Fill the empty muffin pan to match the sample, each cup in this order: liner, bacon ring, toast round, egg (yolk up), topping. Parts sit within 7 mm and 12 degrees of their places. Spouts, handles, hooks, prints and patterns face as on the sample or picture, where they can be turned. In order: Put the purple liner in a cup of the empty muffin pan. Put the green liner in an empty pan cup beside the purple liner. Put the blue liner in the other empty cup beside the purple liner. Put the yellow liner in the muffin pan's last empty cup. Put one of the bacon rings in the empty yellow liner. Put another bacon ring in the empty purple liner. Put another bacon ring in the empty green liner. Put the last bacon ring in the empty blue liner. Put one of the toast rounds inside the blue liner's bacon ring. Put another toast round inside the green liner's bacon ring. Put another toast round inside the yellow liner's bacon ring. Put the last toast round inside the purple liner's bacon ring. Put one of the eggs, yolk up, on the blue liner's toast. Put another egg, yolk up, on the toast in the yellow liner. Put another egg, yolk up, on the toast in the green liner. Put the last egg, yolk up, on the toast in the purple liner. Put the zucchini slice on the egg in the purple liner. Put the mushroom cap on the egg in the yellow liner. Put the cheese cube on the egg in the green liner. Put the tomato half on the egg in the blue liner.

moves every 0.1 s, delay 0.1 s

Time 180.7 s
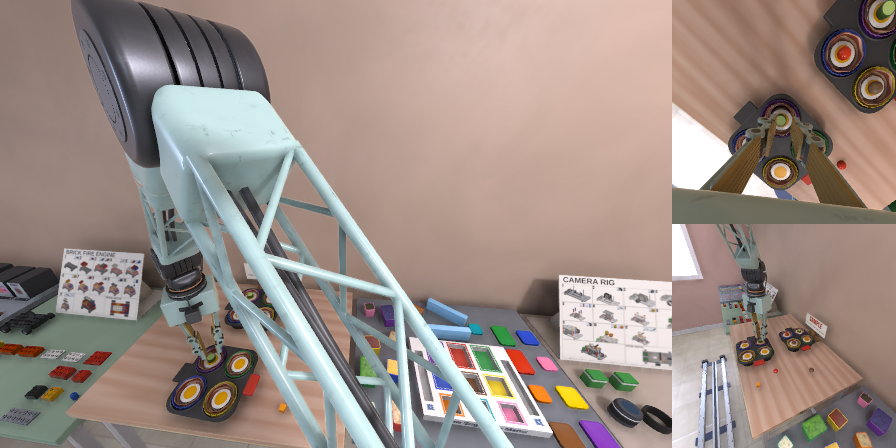C526 R402663366500600500588500548029e465496310

R533494516
R539499519
R543505521
R545508522
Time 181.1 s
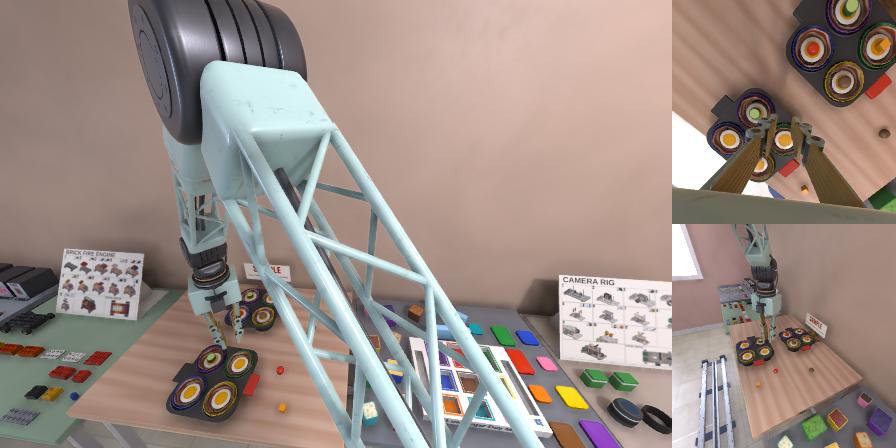C526 R417661373499600500588501548029e473492313

R547509523
R547508523
R547508523
R547508523
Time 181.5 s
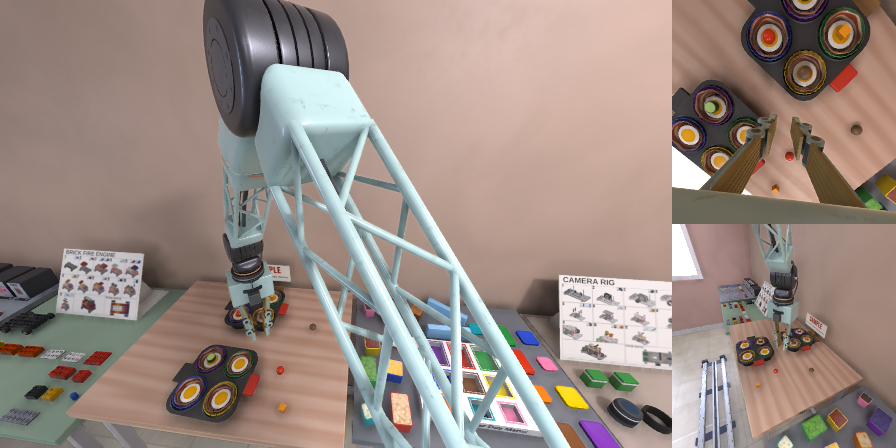C526 R438665383499600499588501548029e484491321

R547508523
R547509522
R546509522
R544508522
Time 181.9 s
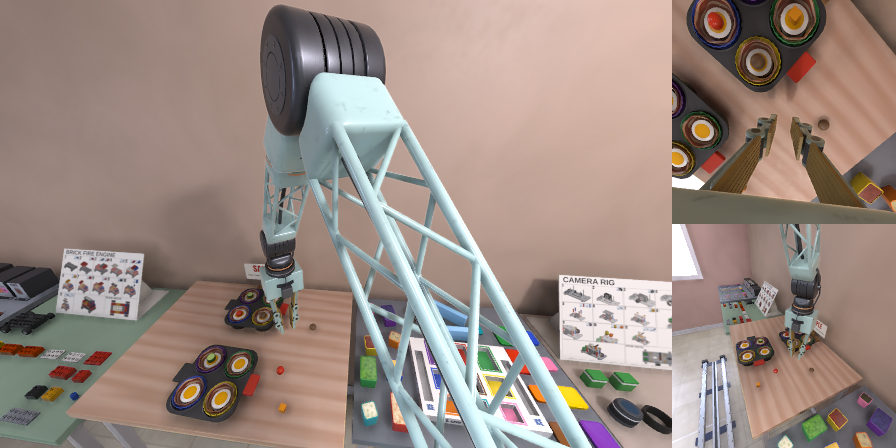C526 R456669391499600499588502548029e495492329

R539507519
R532506516
R522505511
R514503507
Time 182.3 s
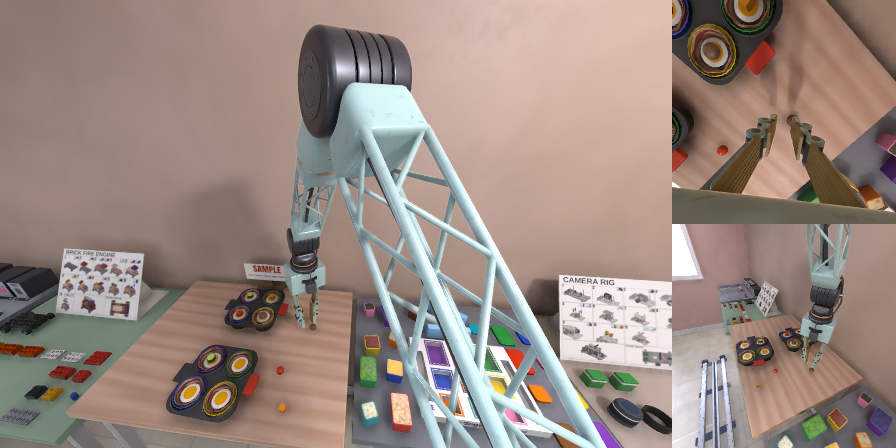C526 R473672400499600499588502548029e504493336

R508501504
hold
hold
R500500500
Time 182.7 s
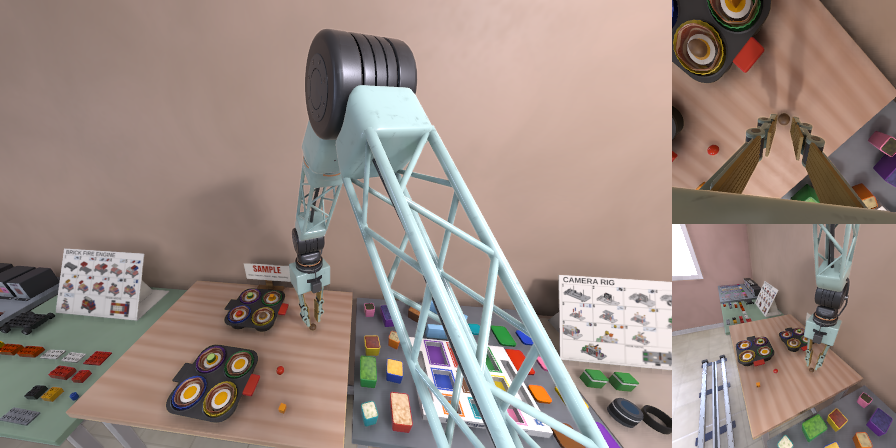C526 R477673402499600500588501548029e507494338

hold
hold
R499504500500500500511
R499509500
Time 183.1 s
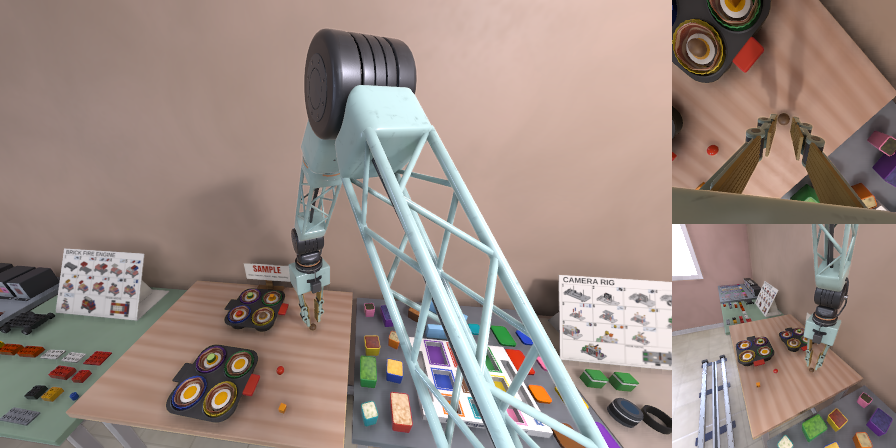C526 R477673402500600500588500548029e506494337

R500514500
R501515500
R500513500
R500509500
